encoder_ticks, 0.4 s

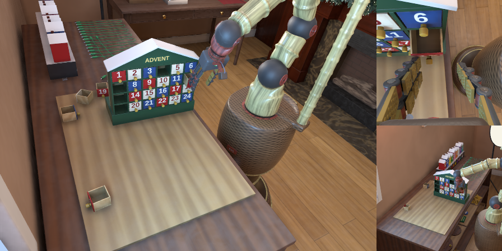R joints 4 -29 42 105 -25 73 116, 354 -137 203, -16 -39 -90, -93 36 1, 59. Torso joints 132. Camera 1095 444 778, -58 -48 -65, -70 70 11
2099,1717,2524,3238,1762,2873,3369,59,132

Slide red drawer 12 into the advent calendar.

2155,1701,2521,3254,1753,2854,3319,59,132
